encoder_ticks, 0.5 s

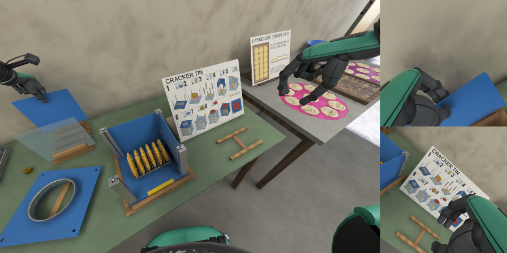R joints 127 98 -91 131 103 -78 9, 363 -290 361, 0 1 -100, 88 48 1, 31, tips 15 24 124, 23 70 125, 7 70 125, -10 40 66, -22 39 59. L joints 86 53 -74 47 67 -58 23, 657 532 197, -1 -1 -100, -90 -43 1, 0, tips 15 -40 124, 23 -53 125, 6 -53 125, -10 -41 58, -21 -39 53. Torso joints 271. Base. Head -7 42. Camera 124 -10 544, 67 -9 -74, -12 -99 1
3495,3157,1016,3543,3221,1157,2150,31,15,24,124,23,70,125,7,70,125,-10,40,66,-22,39,59,3025,2650,1206,2588,2812,1389,2304,0,15,-40,124,23,-53,125,6,-53,125,-10,-41,58,-21,-39,53,271,0,0,2048,1969,2529

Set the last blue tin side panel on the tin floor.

3495,3159,1016,3543,3221,1157,2149,31,15,24,124,23,70,125,6,70,125,-10,40,66,-21,39,59,3047,2651,1212,2591,2809,1363,2299,0,16,-61,116,21,-44,121,5,-44,120,-10,-41,57,-20,-38,54,272,0,0,2048,1969,2527
